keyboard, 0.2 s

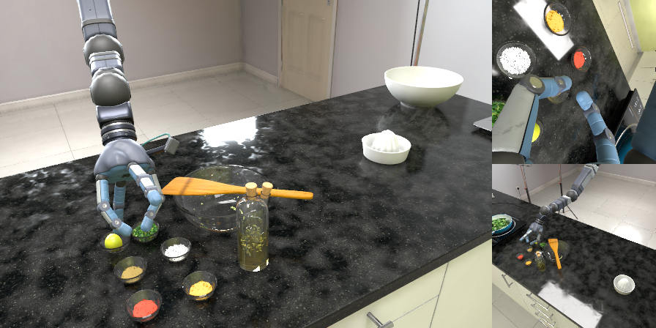R -200 410 537, 22 72 -66, -82 -22 -52, 15, tips 0 -16 146, 115 0 128, 0 16 147, -116 0 128. Base. Camera 512, -2 48 88, 100 3 0

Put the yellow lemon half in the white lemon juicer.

> a7 r19 w9 q1 j1
